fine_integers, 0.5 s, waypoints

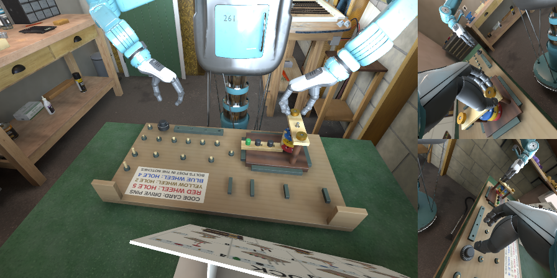R 436 -222 940, 0 0 -100, 18 98 0, 52, tips 15 13 124, 24 80 125, 7 80 125. L 475 184 948, 0 -1 -100, 4 100 -1, 30, tips 15 -24 124, 24 -69 125, 6 -69 125. Base. Camera 1029 8 1306, -74 -12 -66, -14 99 -3
43634,-22215,93987,2792,31277,52,5222,1509,1298,12447,2392,8013,12509,653,8026,12540,47544,18400,94758,-559,-31374,88,2973,1497,-2444,12416,2384,-6908,12505,618,-6926,12498,0,0,0

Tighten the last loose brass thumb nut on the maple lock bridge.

43649,-22239,93967,2792,31278,54,5234,1527,1214,12443,2390,8033,12510,650,8032,12536,47550,18396,94747,-586,-31372,83,1836,1510,-3214,12419,2385,-6190,12509,618,-6758,12516,17,-1,0
